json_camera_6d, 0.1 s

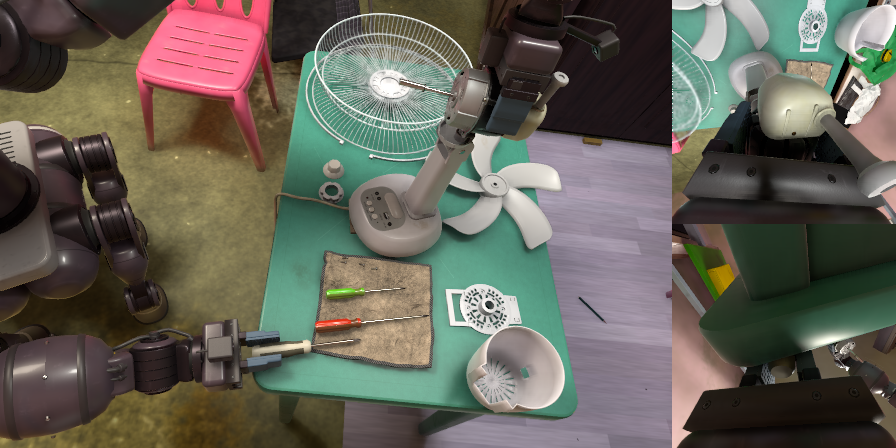R -99 196 680, 98 -8 16, -15 -86 49, 25. L 219 -156 583, -13 71 70, -12 69 -72, 75. Camera 1447, 10 -51 -86
{"right": {"position": [-0.099, 0.196, 0.680], "rotation": [-0.104, 0.510, 0.854, -0.149, -0.857, 0.494], "gripper": 0.025}, "left": {"position": [0.219, -0.156, 0.583], "rotation": [0.984, 0.178, 0.001, -0.123, 0.685, -0.718], "gripper": 0.075}}

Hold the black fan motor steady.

{"right": {"position": [-0.098, 0.194, 0.676], "rotation": [-0.105, 0.510, 0.854, -0.148, -0.857, 0.494], "gripper": 0.000}, "left": {"position": [0.218, -0.158, 0.581], "rotation": [0.984, 0.178, 0.001, -0.124, 0.686, -0.717], "gripper": 0.065}}
